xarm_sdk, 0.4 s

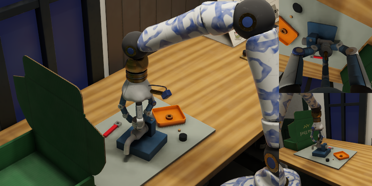R 504 -18 121, -1 -1 -100, 35 94 -1, 30, tips 0 -23 146, 21 12 146, -20 11 146. Base. Camera -108 898 957, 46 -69 -56, -84 -55 -1
arm.set_servo_cartesian([504.3, -18.3, 121.3, -179.4, -0.5, 159.4])
arm.set_gripper_position(179)
arm.move_thumb(0.0, -22.6, 146.0)
arm.move_index(20.9, 11.6, 145.5)
arm.move_middle(-19.6, 11.1, 145.5)
base.move(0.0, 0.0, 0.0)

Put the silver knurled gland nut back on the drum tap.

arm.set_servo_cartesian([503.5, -17.2, 121.1, -179.2, 0.0, 110.7])
arm.set_gripper_position(90)
arm.move_thumb(1.0, 2.6, 133.0)
arm.move_index(-8.9, -5.8, 125.9)
arm.move_middle(8.4, -5.8, 127.5)
